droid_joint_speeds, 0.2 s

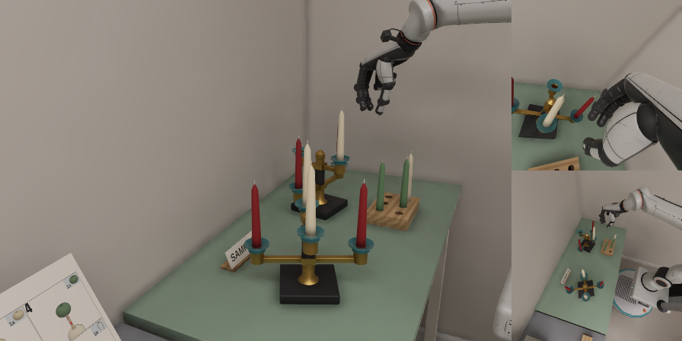R joints 18 -5 98 -20 56 -2, 602 -169 332, 5 3 -100, 88 -47 3, 32, tips 21 40 176, 34 93 178, 9 93 178, -14 57 94, -30 56 84. Torso joints 368. Base. Camera 112 1088 627, 55 -76 -34, -82 -58 -3

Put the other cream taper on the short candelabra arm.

[0.69, -0.29, 0.65, 1.30, -0.41, -1.22, 0.77, 0.000, 0.000, 0.000, 0.000, 0.000, 0.000, 0.000, 0.000, 0.000, 0.000, 0.000, 0.000, 0.000, 0.000, 0.000, 0.000, 0.000, 0.000, 0.00]
